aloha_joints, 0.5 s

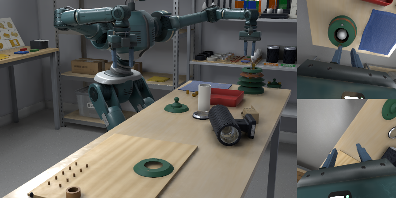R joints 134 67 -125 92 -74 95 -140, 442 -418 1005, 0 0 -100, 32 95 0, 60. L joints 115 62 -114 78 102 -91 123, 498 442 957, 1 -1 -100, -94 -33 0, 28. Torso joints 317. Base. Camera 1707 -1483 1311, -70 67 -27, 69 72 -1
[2.013, 1.081, -1.987, 1.354, 1.782, -1.585, 2.139, 0.25, 2.331, 1.168, -2.176, 1.613, -1.293, 1.665, -2.449, 0.55, 0.317, 0.000, 0.000, 0.000]

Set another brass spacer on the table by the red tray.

[1.953, 1.044, -1.985, 1.214, 1.778, -1.550, 2.094, 0.25, 2.330, 1.167, -2.176, 1.612, -1.293, 1.665, -2.449, 0.55, 0.317, 0.000, 0.000, 0.000]
